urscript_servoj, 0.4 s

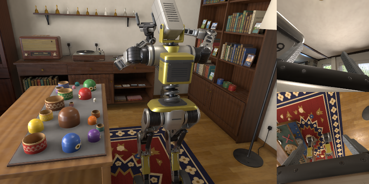R joints 114 38 -91 108 -67 97 -109, 383 -127 251, 0 0 -100, 0 -100 0, 110. L joints 66 13 -52 114 -126 -78 -40, 265 123 551, -40 37 84, 63 78 -4, 110. Torso joints 361. Camera -1054 415 519, 91 -19 -36, -19 -98 3
servoj([1.9937, 0.6691, -1.5857, 1.8918, -1.1756, 1.6988, -1.8959]) # right
rq_move(0) # right
servoj([1.1490, 0.2352, -0.9048, 1.9866, -2.1943, -1.3681, -0.6927]) # left
rq_move(0) # left
set_torso([0.361])

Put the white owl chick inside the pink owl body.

servoj([1.0554, 0.1137, -0.5063, 2.1626, -2.1068, -1.5958, -0.4196]) # left
